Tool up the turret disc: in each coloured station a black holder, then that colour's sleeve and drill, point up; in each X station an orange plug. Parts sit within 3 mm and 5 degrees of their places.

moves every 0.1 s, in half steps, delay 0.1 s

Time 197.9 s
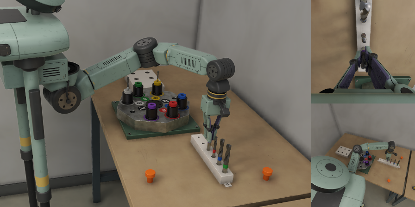C526 R557673543498600500404498471009e498624610

R497486500
R512486504
R500486500
R485486496
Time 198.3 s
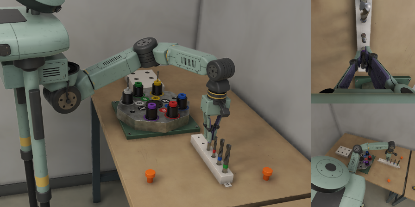C526 R557673543499600500404499471009e498624610

R497486500
R512486504
R500486500
R485486496
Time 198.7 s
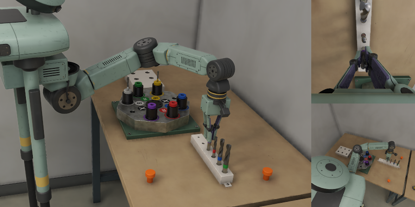C526 R557673543499600500404499471009e498624610

R497486500
R512486504
R500486500
R485486496
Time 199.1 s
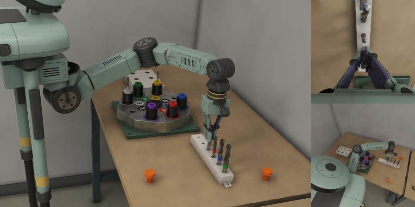C526 R557673543498600500404498471009e498624610

R497486500
R512486504
R509486505
R500486500
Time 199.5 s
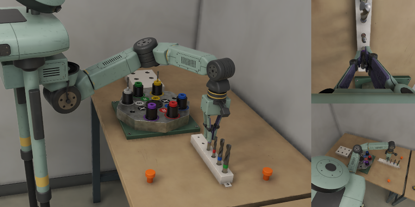C526 R557672543498600500404498471009e498624610

R497486500
R497486500
hold
hold
R490486497
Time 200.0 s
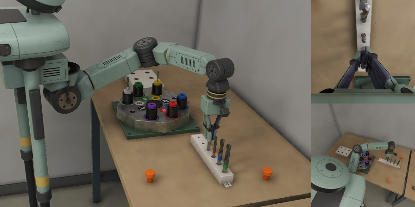C526 R557672543499600500404499471009e498623611

R485484496
R500484500
R512484504
R500484500
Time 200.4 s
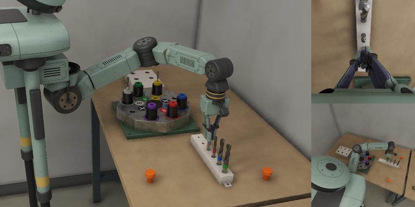C526 R557672543499600500404499471009e498624610

R485484496
R497484500
R512484504
R500484500
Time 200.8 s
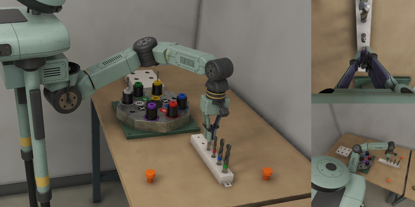C526 R557672543499600500404499471009e498623610

R485484496
R497484500
R512484504
R500484500
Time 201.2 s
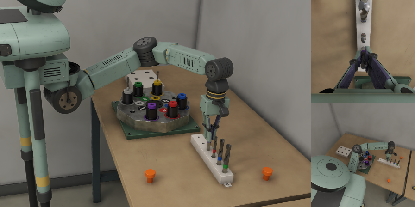C526 R557672543499600500404499471009e498624610

R485484496
R497484500
R512484504
R500484500
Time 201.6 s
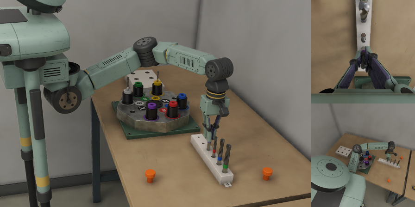C526 R557672543499600500404499471009e498623610

R485484496
R497484500
R512484504
R500484500
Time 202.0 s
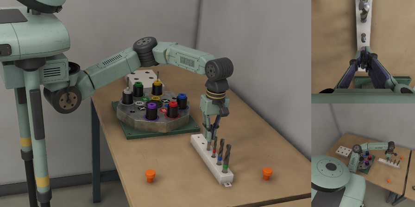C526 R557672543500600500404500470009e498623611

R485484496
R497484500
R512484504
R500484500
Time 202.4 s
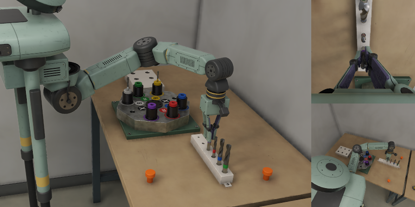C526 R557672543500600500404500470009e498623611

R485484496
R497484500
R512484504
R500484500
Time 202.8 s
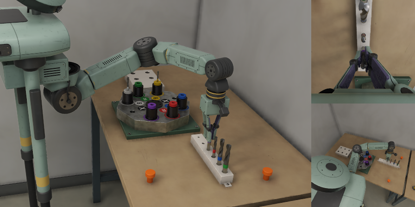C526 R557672543499600500404499471009e498623610

R485484496
R497484500
R512484504
R500484500
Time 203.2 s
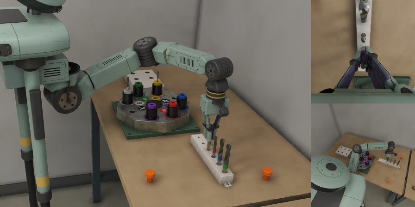C526 R557672543499600500404499471009e498623610

R485484496
R497484500
R512484504
R500484500
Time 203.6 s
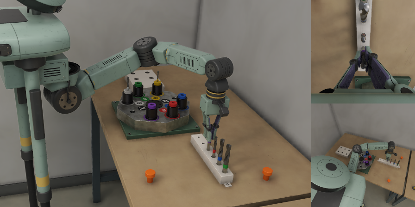C526 R557672543500600500404500470009e498623611

R485484496
R497484500
R512484504
R500484500
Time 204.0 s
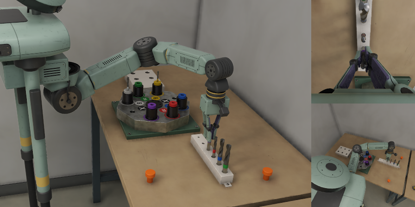C526 R557672543499600500404499471009e498623610

R485484496
R497484500
R512484504
R500484500
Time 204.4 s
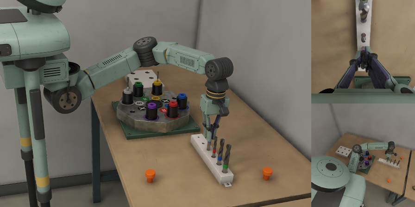C526 R557672543500600500404500470009e498623611

R485484496
R497484500
R512484504
R500484500
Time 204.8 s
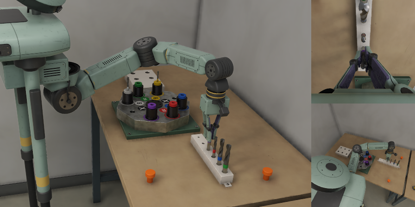C526 R557672543499600500404499471009e498623610

R485484496
R497484500
R512484504
R500484500
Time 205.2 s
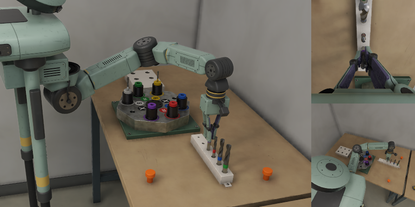C526 R557672543499600500404499471009e498623610

R485484496
R497484500
R512486504
R500484500
